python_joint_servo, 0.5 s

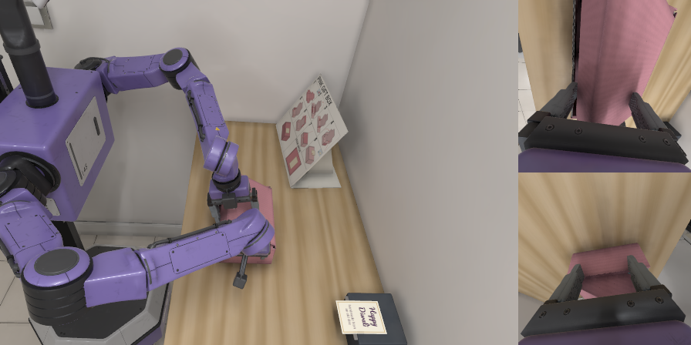R joints 110 51 63 90 -34 -80 -40, 548 -209 75, -1 39 -92, -100 -3 -1, 79. L joints 110 -6 72 70 -50 -90 10, 523 -113 104, 23 0 -97, 97 2 23, 94. Torso joints 629. Base. Camera 512 -731 840, 6 73 -68, 100 0 10
right.servo_j([1.927, 0.884, 1.092, 1.567, -0.591, -1.389, -0.706])
right.gripper.move(0.079)
left.servo_j([1.919, -0.099, 1.264, 1.222, -0.877, -1.570, 0.182])
left.gripper.move(0.094)
torso.move(0.629)
base.move(0.000, 0.000, 0.000)

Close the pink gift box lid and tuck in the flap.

right.servo_j([1.916, 0.874, 1.083, 1.572, -0.609, -1.374, -0.704])
right.gripper.move(0.080)
left.servo_j([1.826, -0.125, 1.282, 1.119, -0.694, -1.683, 0.134])
